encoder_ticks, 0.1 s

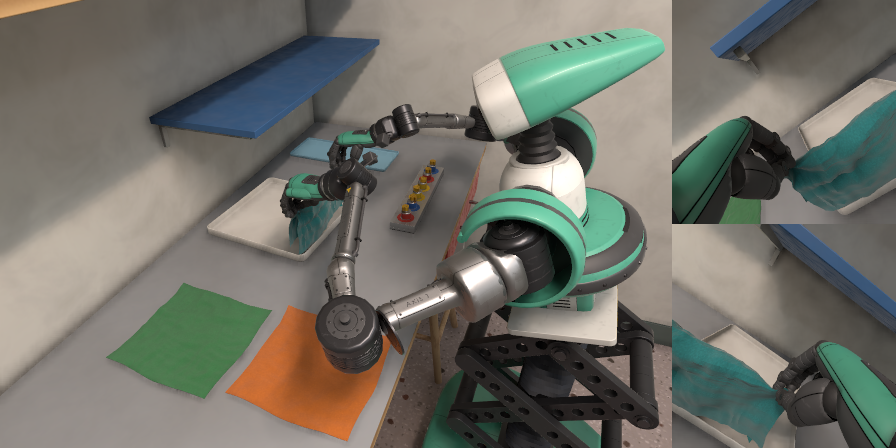R joints 83 54 -60 127 37 -76 65, 568 -116 175, 35 11 -93, 93 6 36, 0, tips 14 48 121, 21 56 125, 5 56 124, -12 52 122, -28 54 110. L joints 83 49 -61 127 33 -79 66, 566 89 174, 37 -11 -92, -92 7 -38, 0, tips 16 -56 117, 23 -57 124, 5 -55 124, -13 -53 122, -28 -54 109. Torso joints 151. Base. Camera 56 875 760, 39 -73 -56, -90 -44 -5
2992,2662,1366,3497,2471,1178,2791,0,14,48,121,21,56,125,5,56,124,-12,52,122,-28,54,110,2991,2608,1353,3493,2427,1150,2803,0,16,-56,117,23,-57,124,5,-55,124,-13,-53,122,-28,-54,109,151,0,0,2048

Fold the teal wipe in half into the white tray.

2992,2661,1366,3499,2470,1176,2792,0,23,87,91,19,28,110,5,43,117,-12,52,122,-27,54,110,2991,2610,1353,3495,2428,1151,2804,0,23,-85,94,19,-30,110,5,-43,118,-13,-52,122,-27,-55,109,151,28,-12,2039
